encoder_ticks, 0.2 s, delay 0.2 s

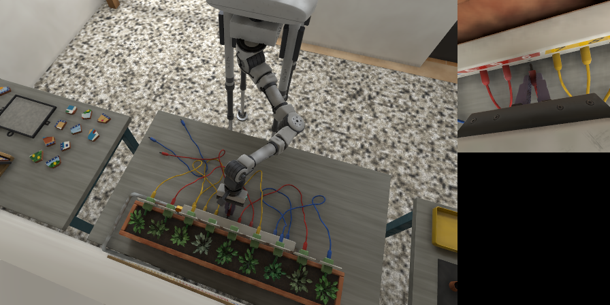R joints -53 75 72 88 120 86 -29, 888 118 29, 42 2 -91, 1 -100 -1, 12. Torso joints 598. Base. Camera 1179 252 1169, -42 -18 -89, -33 94 -3
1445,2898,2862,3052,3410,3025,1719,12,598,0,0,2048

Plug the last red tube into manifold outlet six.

1475,2908,2859,2998,3410,3008,1737,0,598,0,0,2048
